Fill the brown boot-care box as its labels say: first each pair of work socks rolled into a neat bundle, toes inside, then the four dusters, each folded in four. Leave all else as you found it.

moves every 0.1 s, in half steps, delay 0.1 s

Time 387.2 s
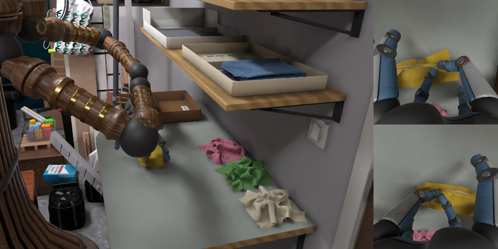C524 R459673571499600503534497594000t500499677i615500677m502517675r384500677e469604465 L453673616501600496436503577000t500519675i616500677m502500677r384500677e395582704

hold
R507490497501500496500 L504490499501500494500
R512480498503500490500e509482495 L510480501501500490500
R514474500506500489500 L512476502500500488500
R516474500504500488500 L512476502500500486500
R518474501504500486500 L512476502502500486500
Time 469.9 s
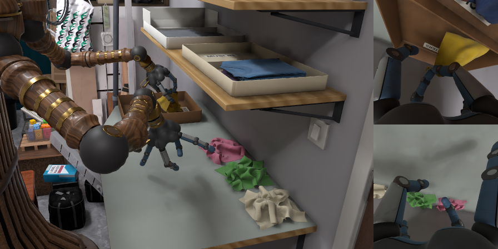C524 R496663539541590516517475595054t500463679i645500658m500537679r354500657e455592424 L484653706557579525418556512000t500501673i569499683m500482676r354500658e342611703

L498498498
hold
L498496498498500498500
L502482500498502490500
L504466501497504481500
L504460501497504477500
L504458501498504475500
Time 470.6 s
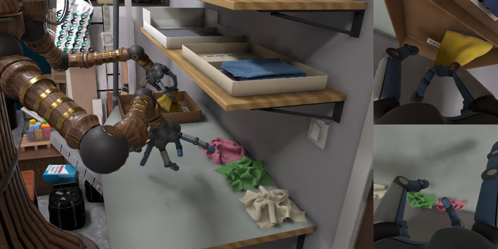C524 R496663539541590516517475595054t500463679i645500658m500537679r354500657e455592424 L485648707564573522424563512000t500501673i569499683m500482676r354500658e338613702

L504458501496504473500e464520482
L502460500496506473500
L501460496496506475500
L500458486493506477500
L503454464489508482500
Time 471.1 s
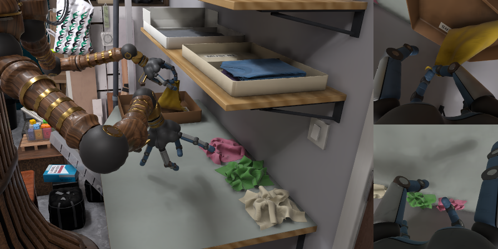C524 R496663539541590516517475595054t500463679i645500658m500537679r354500657e455592424 L487637706581557516441580512000t500501673i569499683m500482676r354500658e329618697

L509454441486508486500
L514460423486508486500e512518490
L513468415488510488500
L505478414492512499500
L497488415497512510500
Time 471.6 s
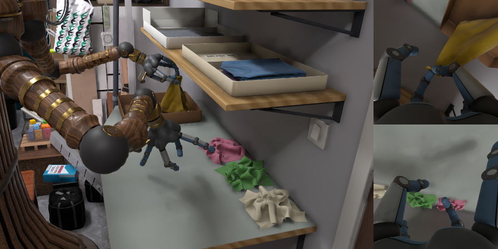C524 R496663539541590516517475595054t500463679i645500658m500537679r354500657e455592424 L490626687588548503452587506000t500501673i569498683m500482676r354500658e328622694

L484492415498514514500
L473494413498514514500e515476520
L464494414498514514500
L458492417500514516500
L455492422503516523500
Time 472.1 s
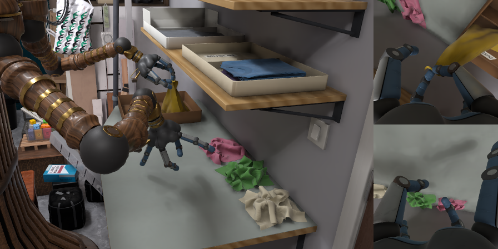C524 R496663539541590516517475595054t500463679i645500658m500537679r354500657e455592424 L484625663581559492442581511000t500501673i569499683m500482676r354500658e333619698

L452490426506516527500
L446490431510516530500
L441488436512518530500e550422544
L442486443510518530500e553420540
L445486447510516528500
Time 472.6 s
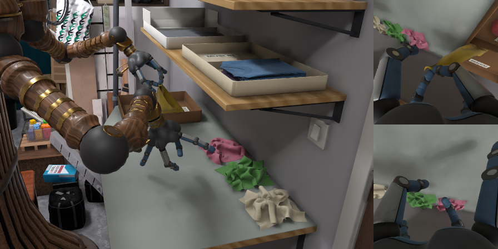C524 R496663539541590516517475595054t500463679i645500658m500537679r354500657e455592424 L468623644562578486427563526000t500501673i569498683m500482676r354500658e342604707

L453486452510516526500
L460486460510518526500
L465484464509518524500
L466482469507518521500
L470480473507516521500
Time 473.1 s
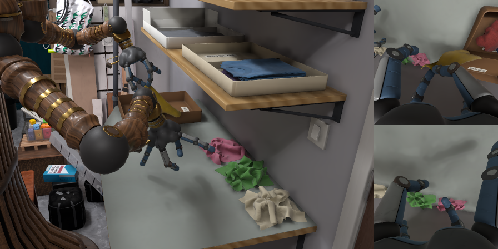C524 R496663539541590516517475595054t500463679i645500658m500537679r354500657e455592424 L456620633540591486420542543000t500501673i569498683m500482676r354500658e356587713

L473478476509516520500
L477478476507516519500
L479480481508514517500t500489491
L488486488504510511500e530466501
L495494495e512484500
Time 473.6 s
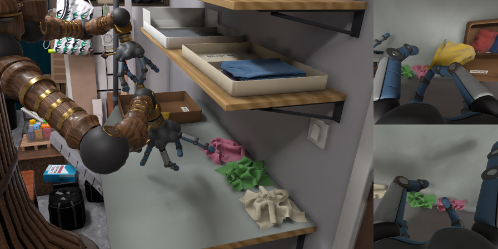C524 R496663539541590516517475595054t500463679i645500658m500537679r354500657e455592424 L449615627523597489422525557000t500501672i569498683m500482676r354500658e370573714

hold
hold
hold
hold
hold
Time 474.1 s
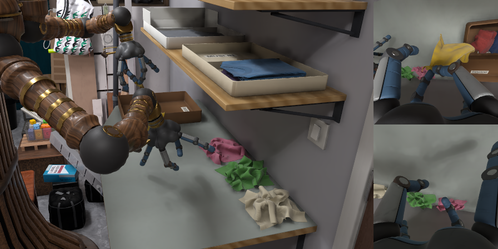C524 R496663539541590516517475595054t500463679i645500658m500537679r354500657e455592424 L449615627521597488422524558000t500501672i569498683m500482676r354500658e371571715

L498500500
hold
hold
hold
hold
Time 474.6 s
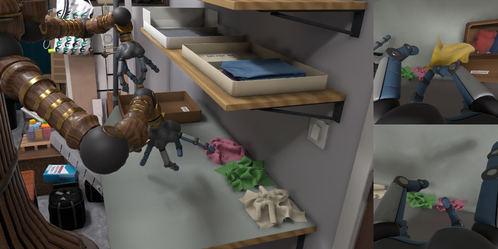C524 R496663539541590516517475595054t500463679i645500658m500537679r354500657e455592424 L449615627521597488422524558000t500501672i569498683m500482676r354500658e371572715

hold
hold
hold
hold
hold
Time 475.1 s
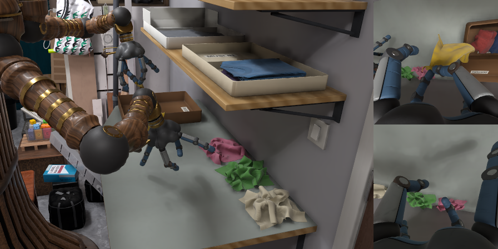C524 R496663539541590516517475595054t500463679i645500658m500537679r354500657e455592424 L449615627521597488422524558000t500501672i569498683m500482676r354500658e371572715

hold
hold
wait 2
R502498484498500500500 L505504479504508501500
R505498466 L510510457508516501500
R507500456498502500500 L514512447510518501500
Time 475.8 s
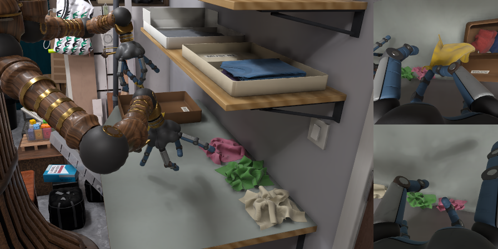C524 R497663538541590515517476596054t500463679i645500658m500537679r354500657e455591423 L449615625521597489423524560000t500501672i569498683m500482676r354500658e374571714

R507500455496502499500 L514514447510518501500
R509498455494500499500 L514518449508520503500
R509498453496500499500 L513520451508520503500
R508500449496502499500e480480471 L513524453508518501500
R508500445494502499500e482476473 L511528451508518501500
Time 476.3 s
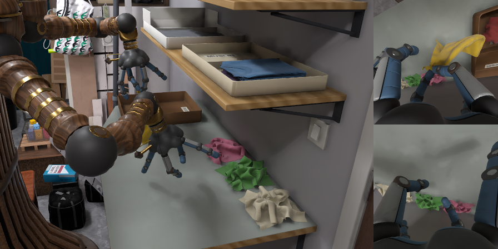C524 R499663525541590512517479596054t500463679i645500658m500537679r354500657e449588415 L454620612517598494435516575000t500501672i569498683m500482676r354500658e394569707

R510498445494502499500e480478471 L512534449506518503500
R510498445494502499500 L514542449506518503500
R510498445494502497500 L513548451506518503500e557512460
R510498445494500497500 L513552451506518503500
R508498449494500499500 L512554449506518503500
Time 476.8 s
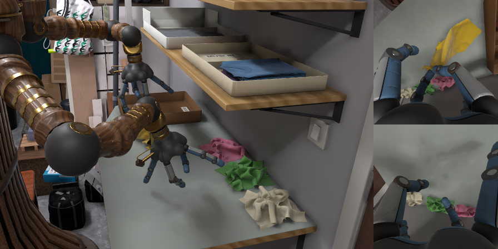C524 R503663509543590507519484597054t500463679i645500658m500537679r354500657e442582406 L458632598513599498449509586000t500501672i569498683m500482676r354500658e411571696

R509498453496502499500 L512554449506518503500
R509498455496502499500 L513554451504514503500
R506498458496502499500 L511554453502512502500
R506498462496502499500e490482488 L511556455500510502500e533526458
R505498466496500499500 L511556457500510502500
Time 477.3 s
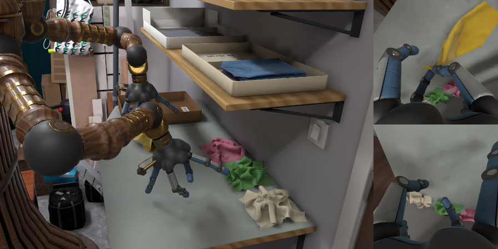C524 R506663496543590503520488597054t500463679i645500658m500537679r354500657e435578400 L462648584509600501463502593000t500501672i569498683m500482676r354500658e425578683

R503496480 L512552457500510502500
R499498496 L510548457500508502500
L510544459500508502500
L510540459499508504500
L510534457499506504500
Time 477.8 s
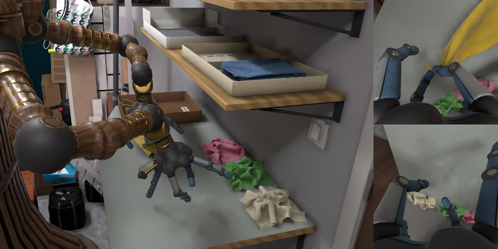C524 R507663491544590501520489597054t500463679i645500658m500537679r354500657e434575398 L465662571506600501471501596000t500501672i569498683m500482676r354500658e433585671

L509530457e523514457
L509528457498502502500
L508524459497502504500
L508522459499502504500
L508518461500504502500
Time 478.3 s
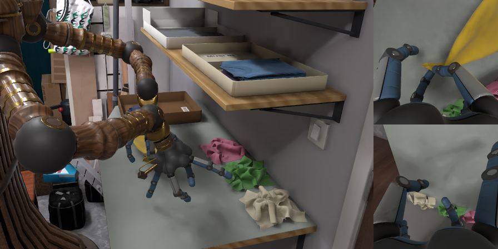C524 R507663491544590501520489597054t500463679i645500658m500537679r354500657e434575398 L468671559501600500475500597000t500501672i569498683m500482676r354500658e439590658

L504510476498502500500
hold
L497498504
hold
hold
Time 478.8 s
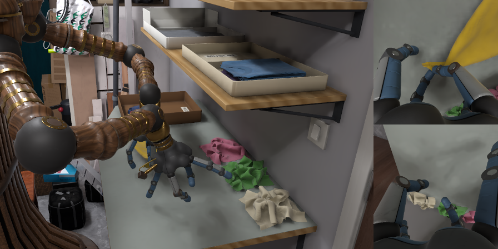C524 R507663491544590501520489597054t500463679i645500658m500537679r354500657e434575398 L470674553500600500476500597000t500500672i569498683m500482676r354500658e441592653

hold
hold
L497498504
hold
hold
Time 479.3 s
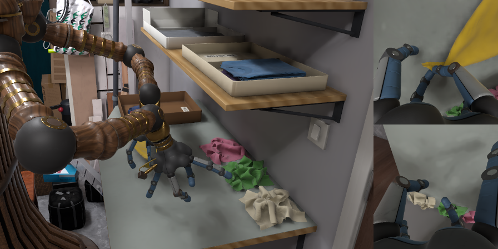C524 R507663491544590501520489597054t500463679i645500658m500537679r354500657e434575398 L470674554500600500476500597000t500500672i569498683m500482676r354500658e441592653

hold
L490486500491498495500
L482474499481498489500
L478468501479498489500e468508550
L478466499479496489500e467510548
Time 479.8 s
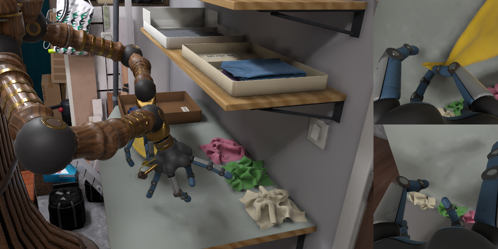C524 R507663491544590501520489597054t500463679i645500658m500537679r354500657e434575398 L468671553505599491475510596000t500500672i569498683m500482676r354500658e437593659

L480464497478496487500e463512547
L480462497478496487500
L482460499477496489500
L484456500477496489500
L486450498477496489500
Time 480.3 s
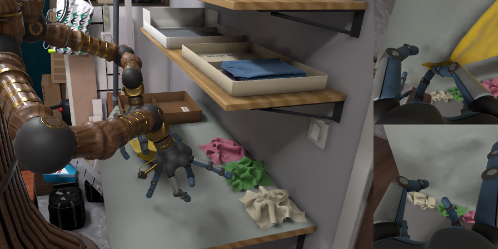C524 R507663491544590501520489597054t500463679i645500658m500537679r354500657e434575398 L463660552518594471474533591000t500500672i569498683m500482676r354500658e427597672

L486446496477496489500
L489440492481496491500
L492434489484494496500e490496513
L492426485484494496500e499490508
L492420485484494496500
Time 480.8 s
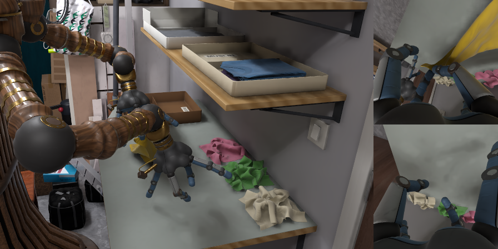C524 R507663491544590501520489597054t500463679i645500658m500537679r354500657e434575398 L461643549527586456473550582000t500500672i569498683m500482676r354500658e418599679

L494416487484492496500
L495412491484492496500
L494406501490494499500e513466506
L494402511496496501500e523442508
L493406521499496504500
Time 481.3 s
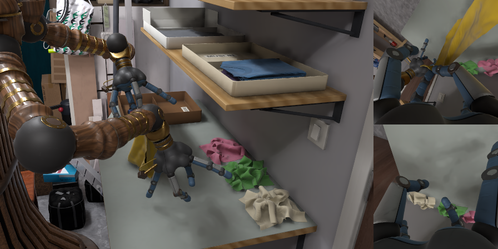C524 R507663491544590501520489597054t500463679i645500658m500537679r354500657e434575398 L460618547533579449469560574000t500500672i569498683m500482676r354500658e420595680

L491422533501496506500
L491458547507496505500
L491494561514494502500
L492516578516494500500e461480543
L494528592516494500500e444484550
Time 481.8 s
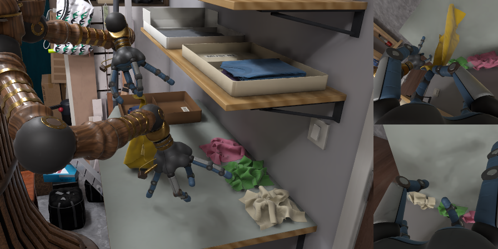C524 R507663491544590501520489597054t500463679i645500658m500537679r354500657e434575398 L458606559532584456463554576000t500500672i569498683m500482676r354500658e421581686

L496536596518494503500
L494540594518494503500
L495542584519496505500
L499546575519496507500
L500552567519496509500
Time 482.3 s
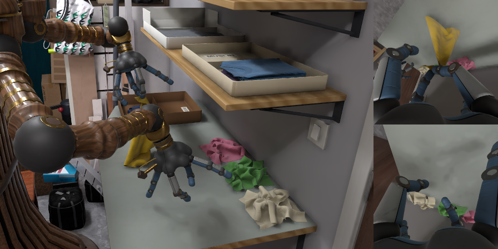C524 R506663491544590501520489597054t500463679i645500658m500537679r354500657e434575398 L458617585531591472458540582000t500500672i569498683m500482676r354500658e404580699

L500556565519496509500e478490515
L501558561519498509500e484488512
L499560559519498509500e489492506
L498560556519496509500
L498558554517496507500
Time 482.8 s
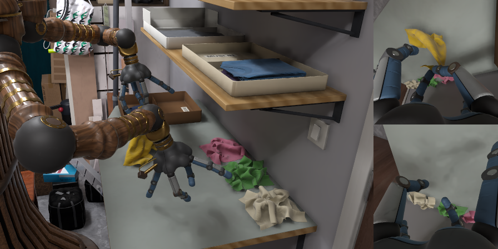C524 R507663491544590501520489597054t500463679i645500658m500537679r354500657e434575398 L458634603524596489453522586000t500500672i569498683m500482676r354500658e397578704

L496556552513498508500
L497554550509498509500
L497552550505498509500
L497550548504496511500
L495548546504496511500e485504506
